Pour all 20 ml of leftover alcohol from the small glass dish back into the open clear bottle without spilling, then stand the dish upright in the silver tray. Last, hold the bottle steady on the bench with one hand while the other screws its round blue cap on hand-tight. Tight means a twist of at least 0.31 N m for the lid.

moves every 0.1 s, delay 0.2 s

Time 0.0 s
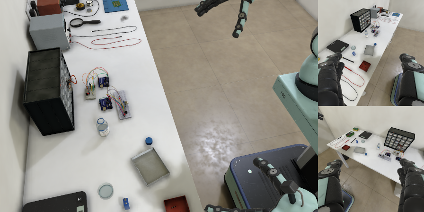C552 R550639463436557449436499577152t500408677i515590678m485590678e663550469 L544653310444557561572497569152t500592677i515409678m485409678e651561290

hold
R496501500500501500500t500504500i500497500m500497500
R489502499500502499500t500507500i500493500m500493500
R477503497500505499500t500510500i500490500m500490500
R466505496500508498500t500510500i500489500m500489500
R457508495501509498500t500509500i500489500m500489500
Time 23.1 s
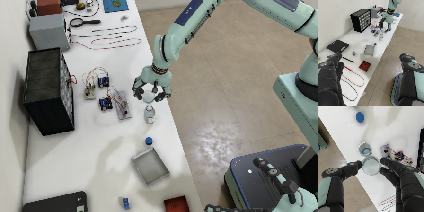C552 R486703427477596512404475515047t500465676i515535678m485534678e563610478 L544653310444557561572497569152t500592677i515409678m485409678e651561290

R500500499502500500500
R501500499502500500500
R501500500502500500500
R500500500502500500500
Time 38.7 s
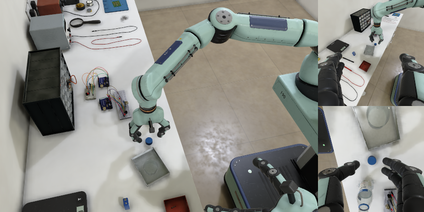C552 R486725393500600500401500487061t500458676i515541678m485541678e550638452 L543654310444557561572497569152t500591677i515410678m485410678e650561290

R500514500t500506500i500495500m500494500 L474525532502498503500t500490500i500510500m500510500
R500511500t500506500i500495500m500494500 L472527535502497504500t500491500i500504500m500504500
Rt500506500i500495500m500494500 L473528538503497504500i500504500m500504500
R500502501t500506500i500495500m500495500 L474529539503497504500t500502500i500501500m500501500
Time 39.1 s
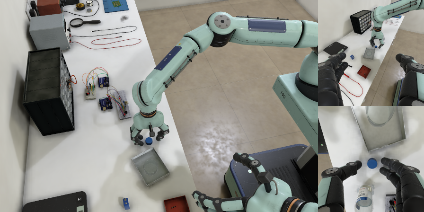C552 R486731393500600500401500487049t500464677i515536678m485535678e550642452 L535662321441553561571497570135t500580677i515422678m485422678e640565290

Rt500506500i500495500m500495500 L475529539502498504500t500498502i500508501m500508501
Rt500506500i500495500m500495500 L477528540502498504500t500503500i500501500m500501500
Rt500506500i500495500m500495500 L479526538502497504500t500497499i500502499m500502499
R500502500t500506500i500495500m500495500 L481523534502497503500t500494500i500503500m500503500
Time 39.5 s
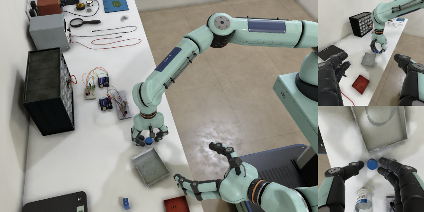C552 R486732393500600500401500487037t500470677i515530678m485529678e550642452 L523674337437547561569498572128t500577677i515426679m485426679e625574289

Rt500506500i500495500m500495500 L486517525502498502500t500500499i500500499m500500499
Rt500506500i500495500m500495500 L491511517501499502500t500500499i500499500m500499500
Rt500506500i500495500m500495500 L495505508t500502499
Rt500503500i500499500m500495500
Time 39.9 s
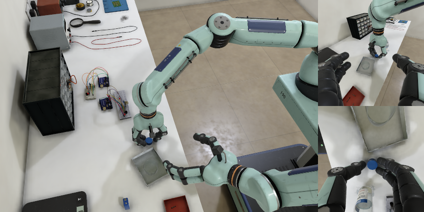C552 R486732393500600500401500487026t500476677i515524678m485524678e550642452 L516684352433543561567499574120t500572677i515430678m485430678e612583292

Rt500502499i500499500m500499500
Rt500510496i500493498m500494498 L500500500
Rt500518492i500487495m500489495
Rt500523490i500482493m500484493
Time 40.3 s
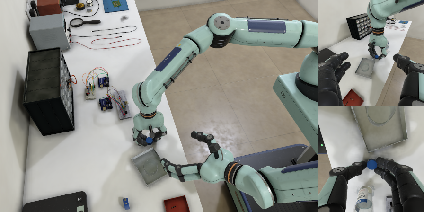C552 R486732393500600500401500487021t500478678i515523679m485520679e550642451 L514685354432542560566499575124t500574676i515428678m485428678e610584293

R501501500 Lt500497500i500501500m500501500
R501494500 Lt500493500i500505500m500505500
R500486501500499500500t500520492 Lt500494500
R500473502500495500500 Li500505500m500505500
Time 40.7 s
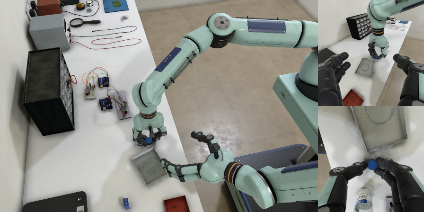C552 R486733393500600500401500487017t500480676i515521678m485519677e550642452 L514685354432542560566499575123t500574676i515428678m485428678e610584293

R500464503500490500500 L500500501i500505500m500505500
R500461507500486500500 L499503506t500499500i500505500m500505500
R500463511500483500500e502486511 L497508512501499501500t500498500i500505500m500505500
R499466513500482499500 L493514522502499502500t500497500i500505500m500505500
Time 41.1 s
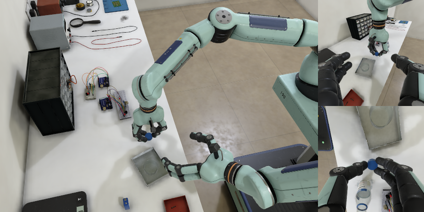C552 R486722394500600500402500479017t500480676i515521678m485519677e550637453 L514685354432542561566499575112t500568676i515433678m485433678e610584294

R500469513500482499500 L491520531502498502500t500496500i500505500m500505500
R499472518501482500500 L489523537502498503500i500505500m500505500
R500477523501482500500 L489526542502498504500t500496500i500505500m500505500
R500485529500482499500 L490527544502498504500t500496500i500505500m500505500
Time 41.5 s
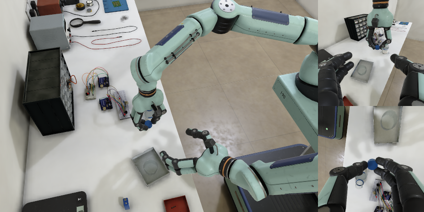C552 R486707399500600500411500455017t500480676i515521678m485519677e552630459 L512691363431539561566499576104t500565676i515439678m485439678e603589298

R500493533500482499500 L492527544502497503500t500496500i500505500m500505500
R499498536500483500500 L494527544502497503500t500496500i500505500m500505500
R499502533500485500500 L495527545502498504500t500496500i500505500m500505500e476532534
R500509523500490499500 L496527545503498504500t500496500i500505500m500505500e478536534
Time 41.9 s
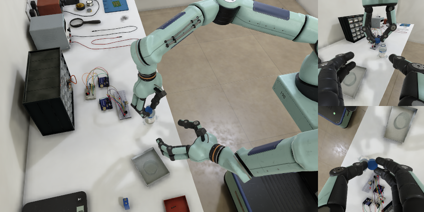C552 R486701411500600500426500433017t500480676i515521678m485519677e554628468 L507702381427534560563500577094t500561676i515445678m485445678e590600312

R500513512500495499500 L496527544503497503500t500496500i500505500m500505500e482534535
R500509505501498500500 L490529540502498502500t500496500i500505500m500505500e484538534
L482530536501499502500t500495500i500505500m500505500e487538531
L475527531t500495500i500505500m500505500e490537527
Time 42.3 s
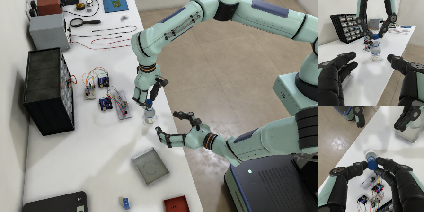C552 R486704421500600499438500422017t500480676i515521678m485519677e556631476 L505714400424528559561500579084t500556676i515450678m485450678e581615327

R500500499 L470522526t500495500i500505500m500505500e493533523
L472514521t500495500i500505500m500505500e496524518
L477507516t500495500i500505500m500505500e498516514
R501500500 L484502511t500495500i500505500m500505500e499510509
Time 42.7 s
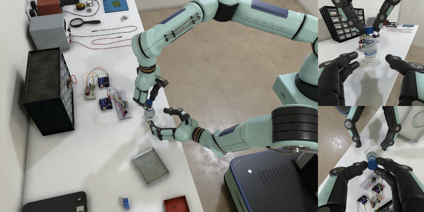C552 R486704422500600500438500421017t500480676i515521678m485519677e556631476 L495725414423526558560500580073t500551676i515456678m485456678e576630338

L489501507t500495500i500505500m500505500
Lt500495500i500505500m500505500
L499500501t500495500i500505500m500505500
Lt500495500i500505500m500505500
